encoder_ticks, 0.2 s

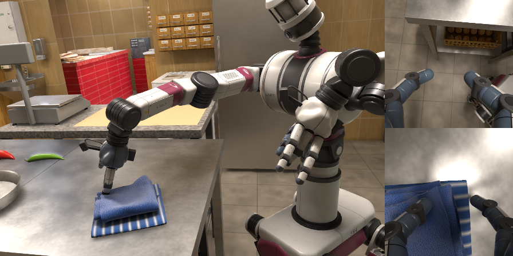R joints 108 -6 58 15 104 76 -47, 822 -155 14, 29 -23 -93, -38 -92 10, 51, tips 0 -32 148, 23 99 132, 0 36 150, -23 99 132. L joints 151 71 59 124 108 60 -85, 526 243 150, 40 -41 -82, -71 -71 0, 39, tips 0 29 145, 23 -103 129, 0 -28 147, -23 -102 129. Torso joints 151. Camera 1024 668 446, -50 -80 -32, -83 55 -8
3279,1982,2713,2223,3230,2909,1517,51,0,-32,148,23,99,132,0,36,150,-23,99,132,3771,2861,2719,3460,3275,2734,1084,39,0,29,145,23,-103,129,0,-28,147,-23,-102,129,151

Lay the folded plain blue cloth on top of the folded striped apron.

3297,2015,2716,2296,3221,2897,1553,105,0,-68,142,23,102,129,0,57,146,-23,103,129,3768,2861,2718,3458,3275,2733,1080,39,0,29,145,23,-102,129,0,-28,147,-23,-102,129,151
